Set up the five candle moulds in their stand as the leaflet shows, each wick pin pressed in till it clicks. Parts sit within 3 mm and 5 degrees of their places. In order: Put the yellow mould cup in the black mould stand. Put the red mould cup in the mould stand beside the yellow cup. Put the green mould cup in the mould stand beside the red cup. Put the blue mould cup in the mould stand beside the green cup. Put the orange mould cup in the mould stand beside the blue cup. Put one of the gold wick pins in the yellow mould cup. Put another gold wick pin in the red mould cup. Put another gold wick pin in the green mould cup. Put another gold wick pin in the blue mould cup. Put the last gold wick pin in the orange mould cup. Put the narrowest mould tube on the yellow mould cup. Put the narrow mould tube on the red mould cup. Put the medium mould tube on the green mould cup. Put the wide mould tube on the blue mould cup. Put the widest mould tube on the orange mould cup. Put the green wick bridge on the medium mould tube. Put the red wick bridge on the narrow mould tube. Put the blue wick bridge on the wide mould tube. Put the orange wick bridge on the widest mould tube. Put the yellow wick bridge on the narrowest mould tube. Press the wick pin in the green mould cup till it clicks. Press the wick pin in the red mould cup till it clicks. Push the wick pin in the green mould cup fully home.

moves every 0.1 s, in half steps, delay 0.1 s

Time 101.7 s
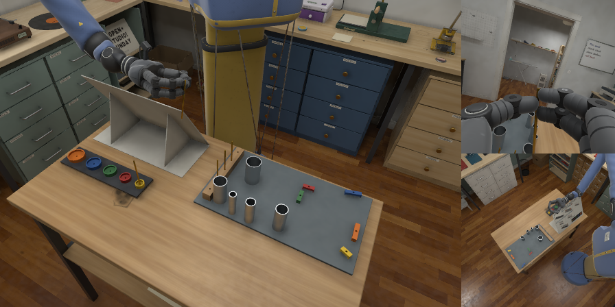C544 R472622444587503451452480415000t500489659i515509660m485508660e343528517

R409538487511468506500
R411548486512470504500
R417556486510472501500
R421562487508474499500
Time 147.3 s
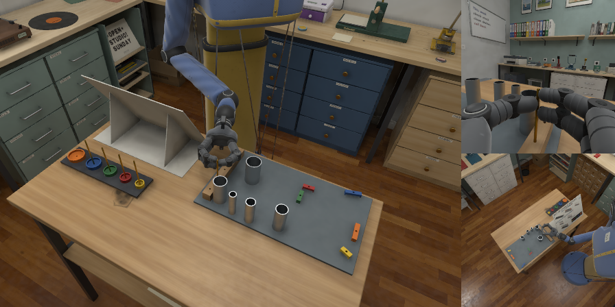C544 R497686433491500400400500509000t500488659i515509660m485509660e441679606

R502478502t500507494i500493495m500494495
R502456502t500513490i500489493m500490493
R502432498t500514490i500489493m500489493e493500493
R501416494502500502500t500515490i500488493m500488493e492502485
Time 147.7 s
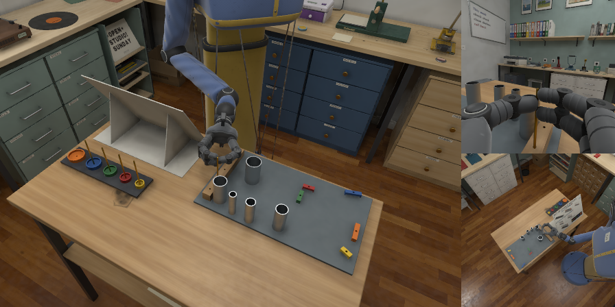C544 R497681433491500400400500509000t500488659i515508660m485508660e441679607

R499404482506498503500
R496400467510496501500
R492402456514494502500
R485404449516490504500e471510417
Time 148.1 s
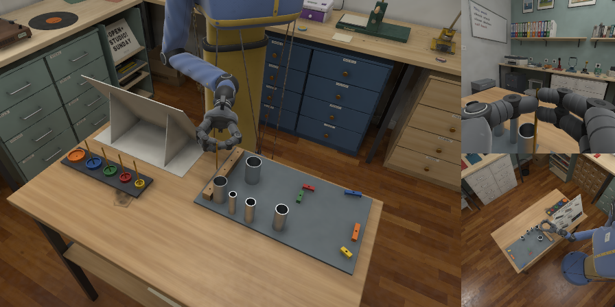C544 R496662428493505400400499507000t500489659i515508660m485508660e441680601

R477408446516482502500e441500413
R467414445516474500500e431490428
R457432460512474500500e404474448
R453448477508476497500e365454457
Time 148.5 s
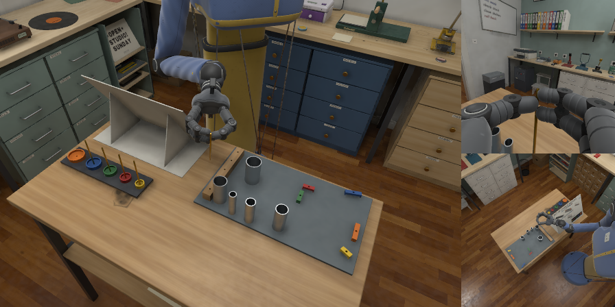C544 R492642415505517402400497494000t500489659i515508660m485508660e433681584

R450458483506476497500e340436458
R439466487506474499500e337422467
R428476492505474497500e349416483
R420484497505472497500e371420498
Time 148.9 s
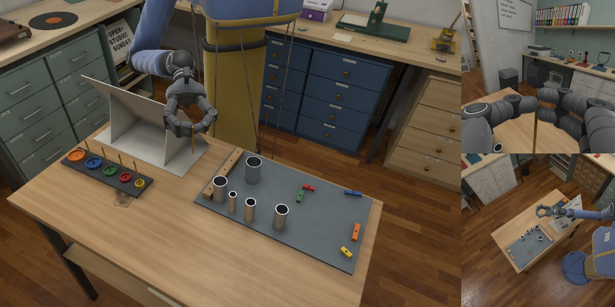C544 R480633410522522405403499477000t500489659i515508660m485508660e405670575

R408492505506468497500e389420513
R399500514507466495500e387406529
R396508520503464492500
R396516524499462492500
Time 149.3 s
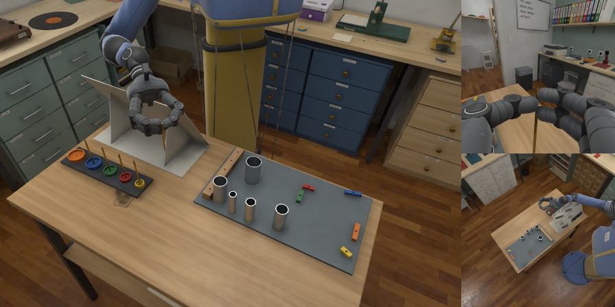C544 R460631411542524413410502457000t500489659i515508660m485508660e381653578

R395522528497462490500
R397528530495464489500
R401532533494464487500
R404534535494464487500
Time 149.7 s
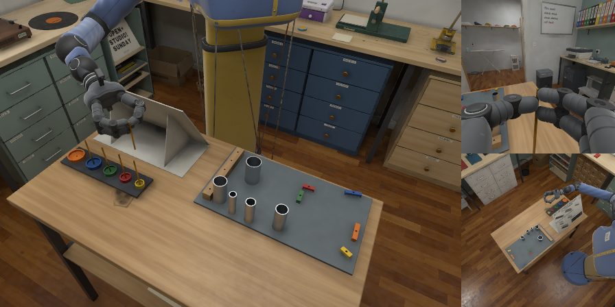C544 R438636417566519427425507434000t500489659i515508660m485508660e367638586

R405536541492466487500
R407536544492466485500
R407532548492466487500e440420463
R408526550491468491500e432402450
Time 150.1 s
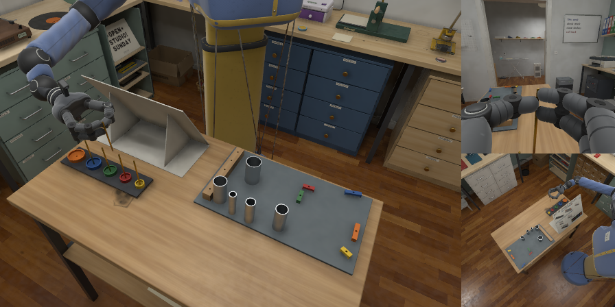C544 R417644425584507446445508417000t500489659i515508660m485508660e358627585

R412524550493470493500e434394440
R412526548493472493500e439384429
R414532551494476497500
R418536555494478499500
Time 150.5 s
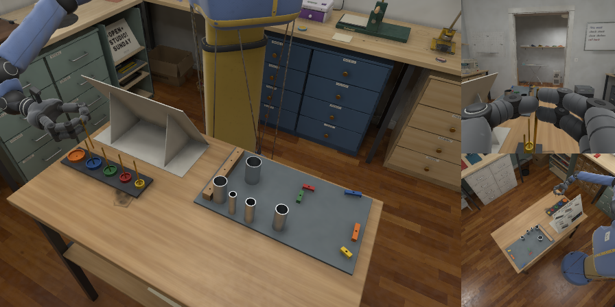C544 R397650436594499465465505406000t500489659i515508660m485508660e345605574

R419540557496480499500
R421542558498482500500
R427546561498484502500
R431552561497486504500
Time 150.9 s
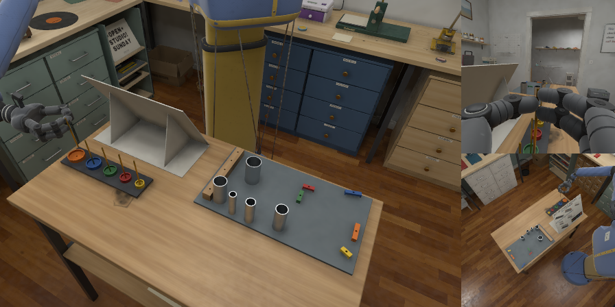C544 R380659448598498478478502402000t500489659i515508660m485508660e337582558

R442560555498490502500
R455564544498494502500e511520465
R476560529e510536483
R494544515e512540488
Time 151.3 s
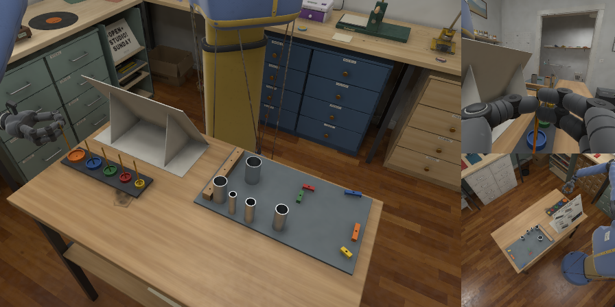C544 R367673458599499486486500401000t500489659i515508660m485508660e337577546

R501520508e509528491
Re505514495
R501496506
hold
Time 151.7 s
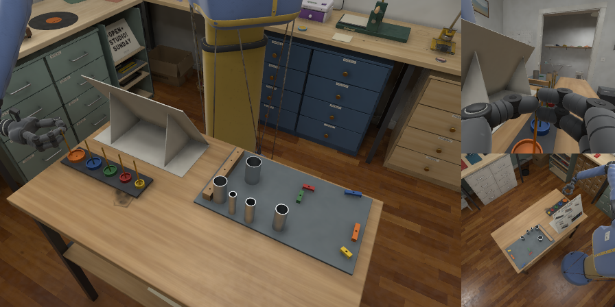C544 R366680459599499486486500401000t500489659i515508660m485508660e338581545

R503496506
R510500514502500500500
R513504520
R512506516
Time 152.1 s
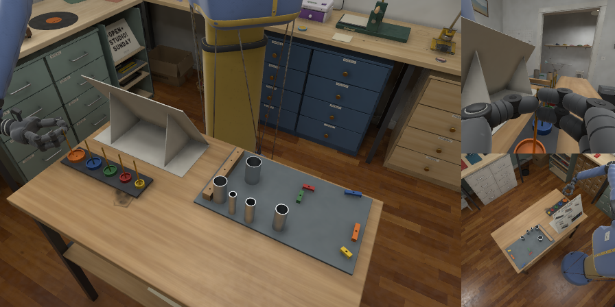C544 R367681460599500486486501401000t500489659i515508660m485508660e338581545

R507506507
hold
R503496505
hold
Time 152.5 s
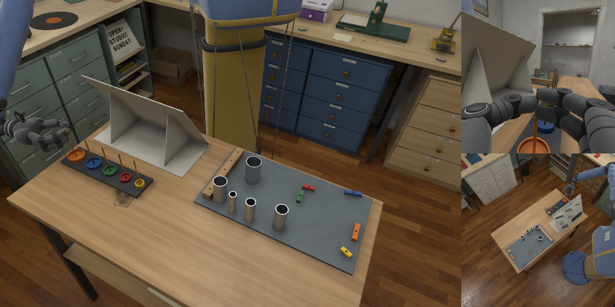C544 R368683461599500486486501401000t500489659i515508660m485508660e338582546

hold
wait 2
R503494506
R503492506
hold
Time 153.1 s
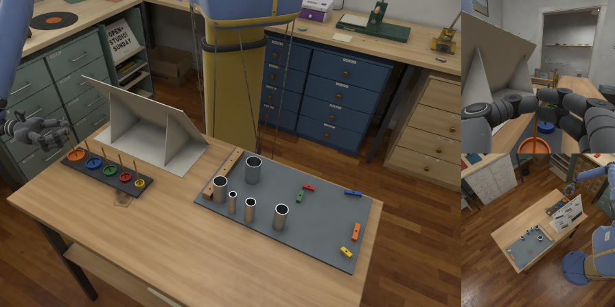C544 R368682462599500486486501401000t500489659i515508660m485508660e338582546

hold
hold
R502496502
R502498502
R504500503
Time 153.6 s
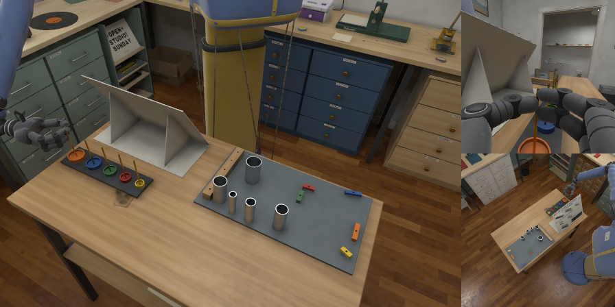C544 R368682462599500486486501401000t500489659i515508660m485508660e338582546

R503502505
R503504505
R502504502
R501500504
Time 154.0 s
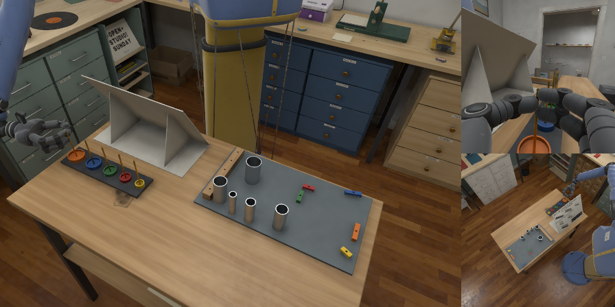C544 R368684462599500486486501401000t500489659i515508660m485508660e338583545

hold
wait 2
R503500505
R503504505
R502506502
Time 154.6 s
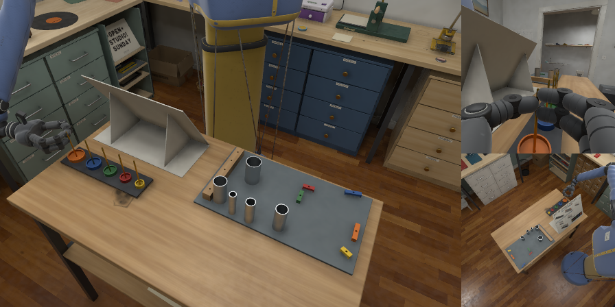C544 R368685462599500486486500401000t500489659i515508660m485508660e339584545

R501506504
hold
R501506504
hold
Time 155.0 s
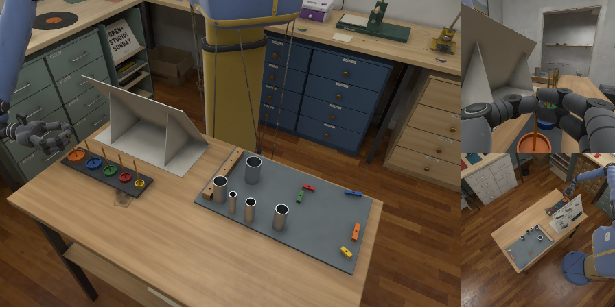C544 R368686461599500486486500401000t500489659i515508660m485508660e339585544

hold
R501500506
R501494506
R501490504
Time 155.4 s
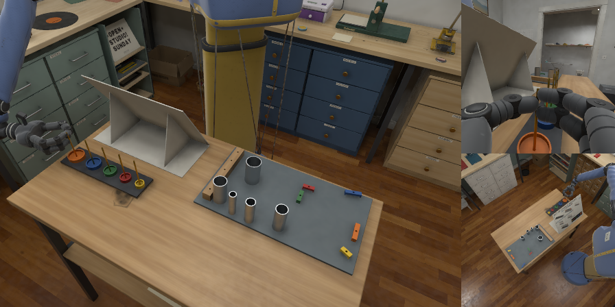C544 R368686462599500486486501401000t500489659i515508660m485508661e339585544

R503488505
R503488505
hold
hold
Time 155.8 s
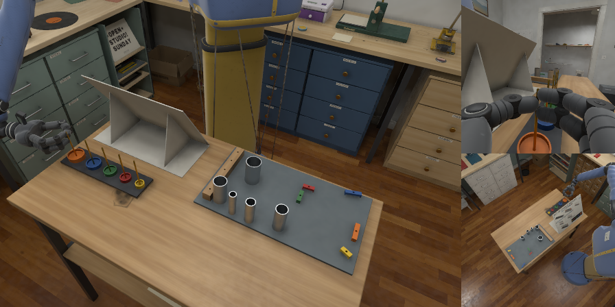C544 R368685461599500486486501401000t500489659i515508660m485508661e339584545

hold
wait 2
Rt500514491
R503498505t500507496i500494497m500494497
R503502505t500499500i500500501m500500501
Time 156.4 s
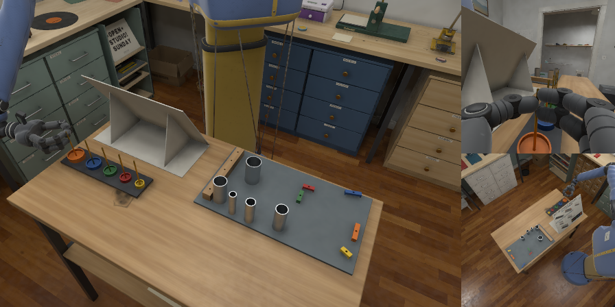C544 R368685461599500486486501401000t500489659i515508660m485508661e339584545

Rt500498500i500502500m500502500
R499496506t500497500i500503500m500503500
R483494508t500496500i500505500m500505500
R469488508t500491500i500510500m500510500
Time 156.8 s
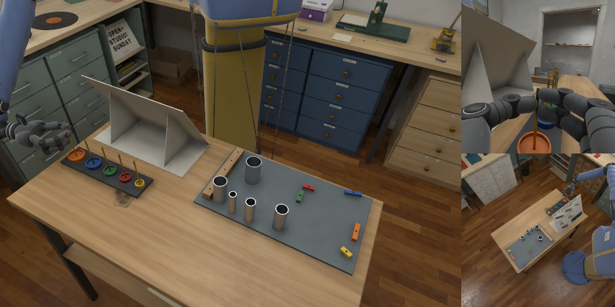C544 R367686462599500486486501401001t500487659i515510661m485510661e339584545

R470462500t500484500i500517500m500517500
R479432489494498501500m500515499
R492414471483496504500e491458489
R505410450475494507500t500497499
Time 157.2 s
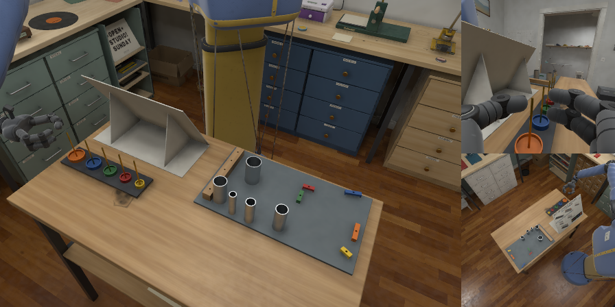C544 R361676459599500487487497401031t500472659i515526661m485526660e338579543

R521420434470490510500t500499500
R537434424468486510500
R546454434471488508500
R550466444473490508500
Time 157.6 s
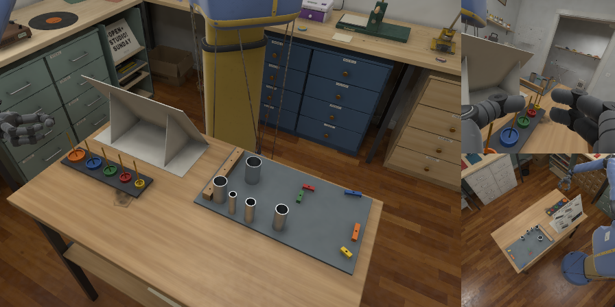C544 R366662444600505495497474403035t500470659i515528661m485528660e337568535

R546476460477492509500i500500499e505496480
R538482477483494508500e504502488
R531490492489496505500
R529492494492498503500
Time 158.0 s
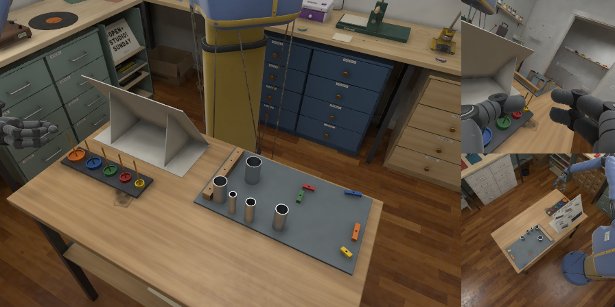C544 R375658434599511501505459409035t500470659i515528660m485528660e338565530

R529492494492498503500
R527492494491498505500
R527490492489498505500
R525490495492498503500
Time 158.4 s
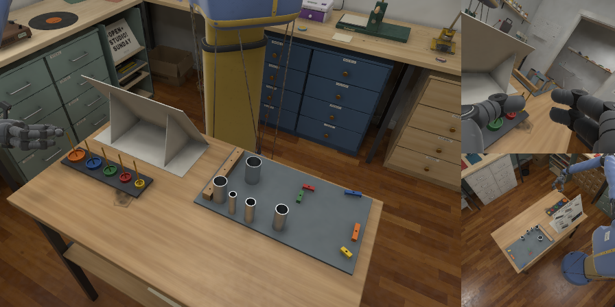C544 R380658431599513503509454412035t500470659i515528660m485528660e339563527

R516492502495498503500
R509492505
R509492505498500502500
R509494507496500501500
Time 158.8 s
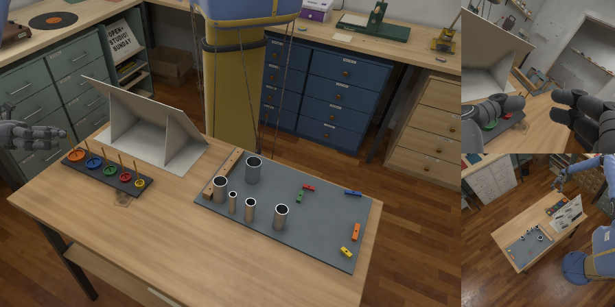C544 R384658430599515504511451414035t500470659i515528660m485528660e339561525

R509492505
R509492505498498502500
R509492505
R510492503498500502500
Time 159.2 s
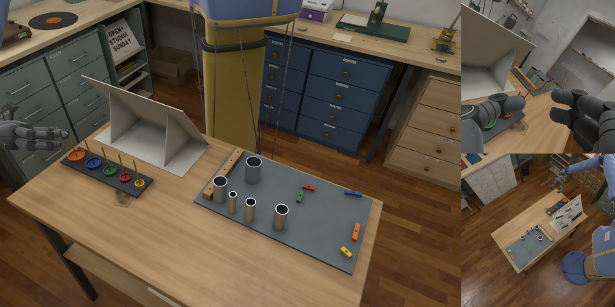C544 R385658429599516505512449415035t500470659i515528660m485528660e340560524

R511494506498500502500
R509494507498498502500
R507492505496498501500
R508492503
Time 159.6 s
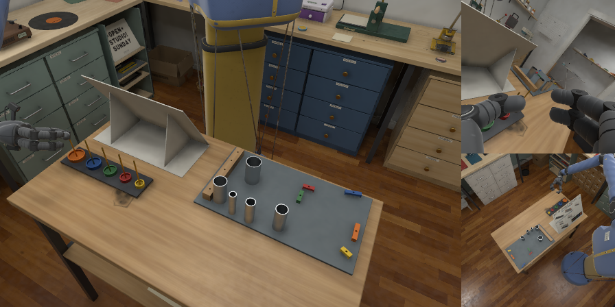C544 R387658429598517505514448416035t500470659i515528660m485528660e340559523

R507494505
R509494505498500502500
R510494503
R510494501498498502500
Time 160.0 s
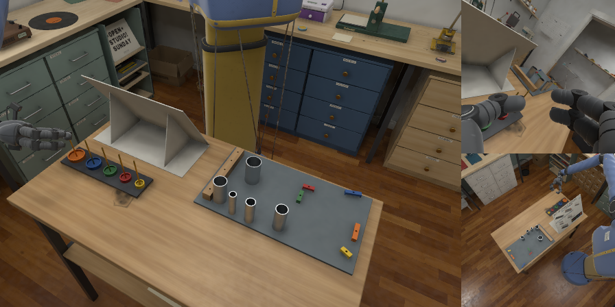C544 R389658428598518505514446417035t500470659i515528660m485528660e340558523

R510496503
R510494501496498501500
R510496501
R508496501498500502500
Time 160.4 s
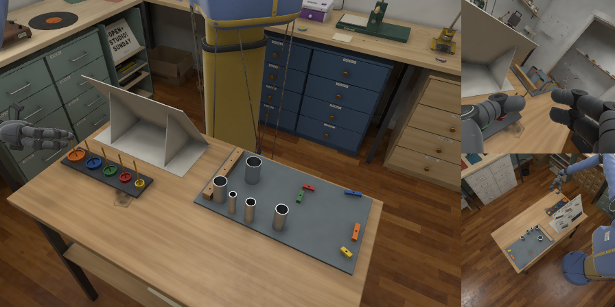C544 R390657428598519506516445418035t500470659i515528660m485528660e340557522

R508496501498500502500
R508496499498498502500
R510496497498498502500
R513496496496498501500
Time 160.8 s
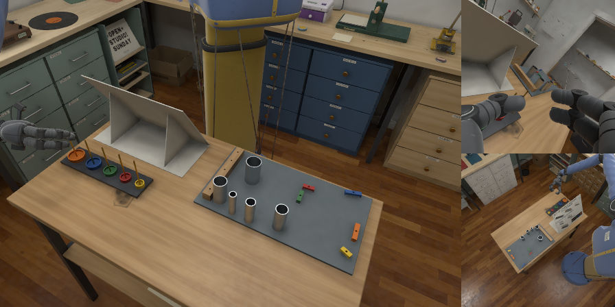C544 R392657428598519506516444419035t500470659i515528660m485528660e340556521

R510496497
R510496499498498502500
R510494499
R510494499497498504500
